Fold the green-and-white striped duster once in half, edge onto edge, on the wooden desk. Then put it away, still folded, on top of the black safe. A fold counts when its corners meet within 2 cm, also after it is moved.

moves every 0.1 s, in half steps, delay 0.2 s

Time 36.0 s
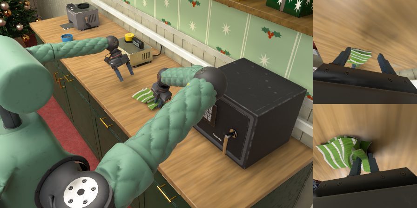C537 R501743574481596521563528428023e543631452 L457728621539587469563500578080e336662559

R513496475496502483500
R514498471497502488500e491504507
R515498470498500490500e502514501
R516498468497500492500e511522496
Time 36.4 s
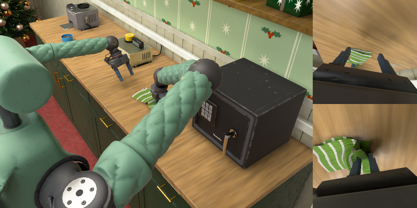C537 R503743571492598518565519426023e538624454 L457728621539587469563500578080e336662559

R514496473e507520499
R509498478500502496500e501516503
R511498481500502496518
R511498481
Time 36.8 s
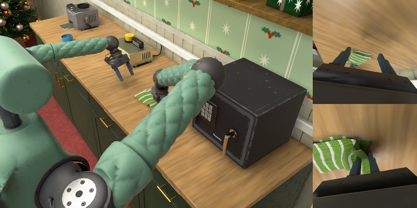C537 R506743566498599516565514425023e541622452 L457728621539587469563500578080e337662559

R512496481500500500533
R512494483500500500500
R511488485
R507480490
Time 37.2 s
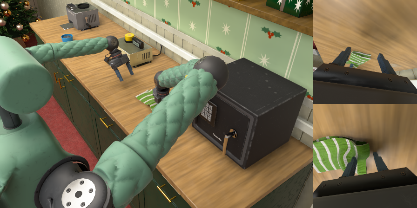C537 R508743562500599516565513425056e543620450 L457728621539587469563500578080e336662559

R504468491500500500505
R502456490
R502454490
R501460492
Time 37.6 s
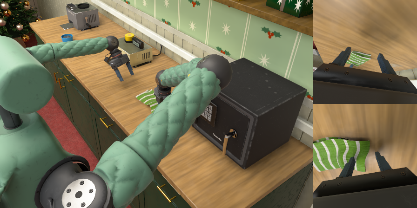C537 R510740560500599516565512425061e544618448 L457728621539587469563500578080e336662559

R503476493
hold
hold
hold
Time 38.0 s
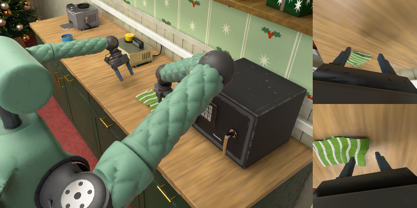C537 R510733559500599516565512425061e545613445 L457728621539587469563500578080e336662559

R499496497
R497496497501496498500 L501496494
R497496497501492498500 L502496490502502501500
R495496496500484496500 L507498483506504502497
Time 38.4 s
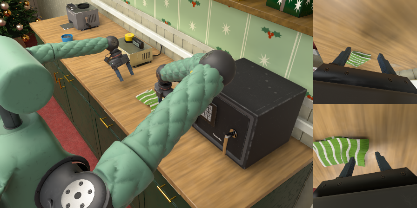C537 R510733559500599516565512425061e546613445 L457728621539587469563500578080e336662559

R491498496500474496500 L512500477507504503500e524500506
R486498496501468494500 L514502471509504504500
R487498494501464494500 L514502471509504504500
R487496494501464494500 L515500470508504506495
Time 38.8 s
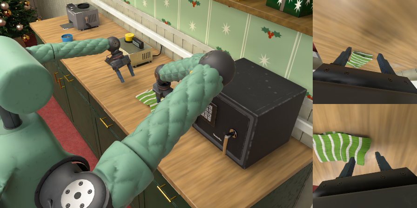C537 R509733559500599516575510435061e545613446 L459728618536589471564498577077e336661559

R487498494499464493500 L516500468510504507500
R485498494499462493500 L518502469510504507497
R485498496499462491500 L516504468511504505500
R486498496501464492497 L515502470509504504500
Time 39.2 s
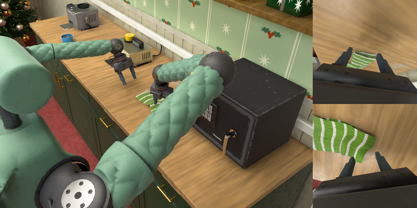C537 R506733559501599516590506457061e546615446 L462729612532592477567496574069e336660559

R485498496501464494500e491524516 L515500470511504505500
R487498494501464494500e492522514 L518500469510504507495
R486496496501462494500 L516502468510504507500e528500506
R486498496501462494500 L516504468508504506500e530500506
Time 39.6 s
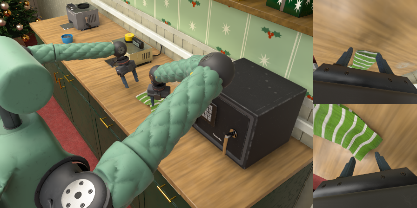C537 R503733558502599516598501482058e545615446 L465731606528594483569493572064e337660559

R486498496499464493500 L515502470509504504500e525498507
R487500494499464491500 L516502468511504505495
R486496496501464492500 L515498470510504507500
R486494496501462494497 L518498469510504507500
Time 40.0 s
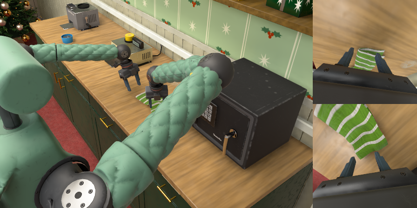C537 R500734558503599516600496508058e545616447 L469732601524596488571491570059e339658560

R487498494499462493500 L518502469508504506500
R489502495501466494500 L514508471509504504495
R488510497501472494500 L513514475507504503500
R491520496500480496500 L508522482506502502500
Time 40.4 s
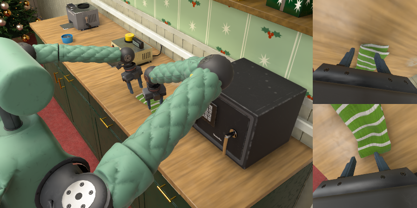C537 R498733558504598517593491535055e545617447 L472733595520598494574489567054e341657560

R494530498499488497500e489536521 L506530487504502502500
R499532497 L501532494
R499530497 L502528496
R500522496 L500522496
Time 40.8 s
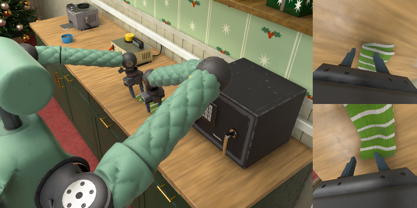C537 R496739558504598517588488547055e544620449 L474739592518598498575488565054e343658561

R500512496 L501512498
R500504496 L499504497
hold
hold
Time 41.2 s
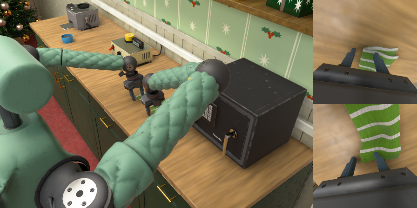C537 R496743558504598517588488546055e544623450 L474743592518598497575488565054e344660561

hold
hold
R504498500504500495489 L504498502503500497490
R510498502506500492480 L509496504507500494481
R512496503507498490500 L508496506508500491500
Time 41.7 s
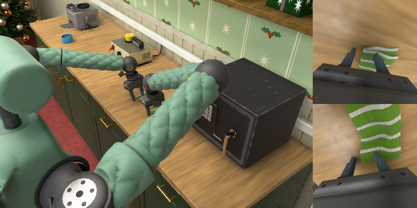C537 R496743558504598518588488546055e544623450 L474744592518598498575487565054e344660560

R512498503505500489474 L511498505508500491473
R510496502503500493500 L509498504
R509496504502500496490 L509496504502500496490
R512496503503500499500 L508496506501500498500
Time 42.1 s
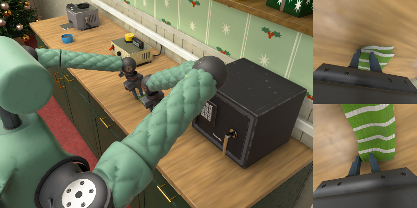C537 R498744559511597521587480546026e541621451 L476743594524597503574480564026e343661560

R510496502503500499490 L509496504501500498491
R512494503501500498490 L511496505503500499491
R509496504501500498495 L510498507502500501493
R507496503500500500495 L508498506500500500494
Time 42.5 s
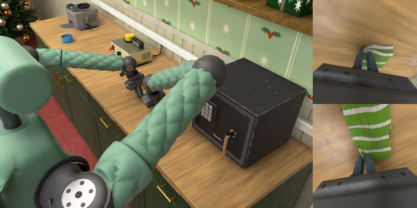C537 R501743560512597523586478546010e541620451 L477743595525597504574478564012e344661560

R506496501500500500495 L506502502500500500495
hold
hold
hold
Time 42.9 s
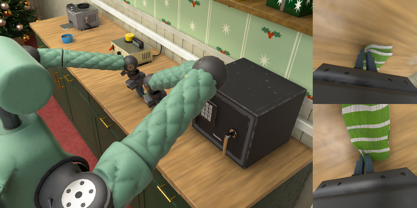C537 R502743561513597522586478546006e541621451 L479742596526597504574478564008e345661561

hold
hold
hold
R501492498 L499500497
R501486498502498501500 L499494497497502501500
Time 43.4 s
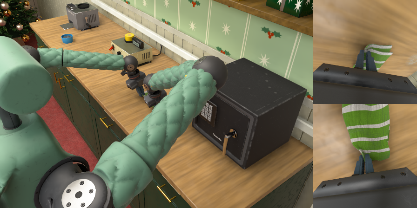C537 R502743561513597522586478546006e541621451 L479742596526597505574477564008e345661561

R502476496501496503500 L497486497497506501500
R504468495501494503500 L497476497497508501500
R507458494500494504500 L496462500494508504500
R512448492498492506500 L499450506493508506500e528486506
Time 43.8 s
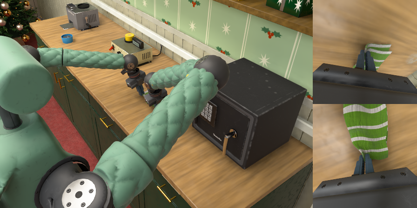C537 R502740561511597523585479547006e542620450 L479740597526597503575478562005e345661561

R516438494496490509500 L504436511493510506500e538482508
R519430495495490511500 L506428516494510508490e543478507
R522424499496492509500 L508424517494508508500e541478507
R524420500497494507500e509496489 L513418516495504507500
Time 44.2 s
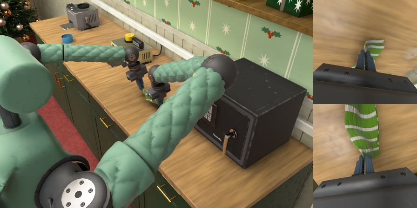C537 R505729560505597522583484553006e547616445 L479730599522597497580484558004e347657561

R523418503e507494490 L513416514497502503500
R522416505501500503500e505492493 L514416517497502501500
R518432503501500503500e503502499 L512432512497502501500
R513452501 L510452507
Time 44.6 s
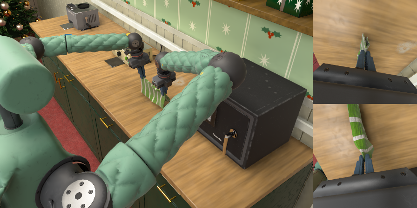C537 R510713561500598520582489556006e551611439 L482714603519598493582488556004e351651562

R509474499 L505472504
hold
R502498496
R500498496
